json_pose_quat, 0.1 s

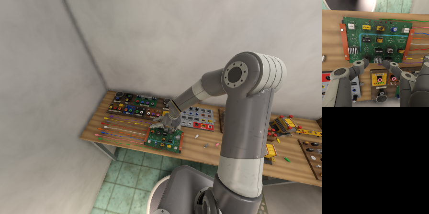R 397 319 122, -2 11 -99, -22 97 11, 36, tips 0 -31 176, 30 125 157, 0 28 178, -30 118 163. Base. Head 26 53. Camera 5 190 930, 53 26 -80, 44 -90 0
{"arm": {"position": [0.397, 0.319, 0.122], "rotation": [0.005, 0.110, -0.992, -0.054], "gripper": 0.036, "thumb": [0.000, -0.031, 0.176], "index": [0.030, 0.125, 0.157], "middle": [0.000, 0.028, 0.178], "ring": [-0.030, 0.118, 0.163]}, "base": [0.000, 0.000, 0.000], "head": [0.457, 0.934]}

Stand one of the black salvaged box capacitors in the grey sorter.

{"arm": {"position": [0.380, 0.336, 0.085], "rotation": [0.006, 0.111, -0.992, -0.058], "gripper": 0.035, "middle": [0.000, 0.027, 0.178], "ring": [-0.030, 0.123, 0.159]}, "head": [0.454, 0.934]}
